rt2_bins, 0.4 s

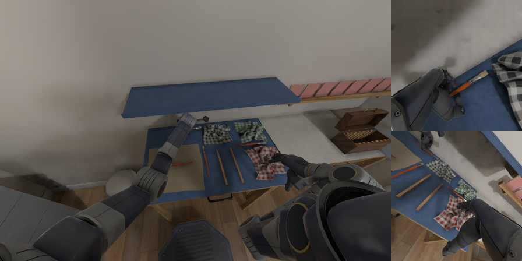R 277 -385 920, 0 0 -100, 100 0 0, 96, tips 15 -12 123, 21 106 124, 4 106 125, -13 107 122, -28 104 102. L 663 -41 815, 4 1 -100, -99 -10 -4, 14, tips 17 -26 107, 17 -68 108, 6 -44 74, -10 -40 66, -22 -40 59. Base. Head -9 49. Camera 111 -13 1442, 65 -10 -75, -15 -99 0

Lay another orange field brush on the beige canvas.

0 128 128 128 128 128 128 0 128 128 128 128 128 128 128 128 128 128 128 128 128 128 128 139 124 126 127 135 128 216 128 128 128 128 128 128 128 128 128 128 128 128 128 128 128 128 128 128 128 128
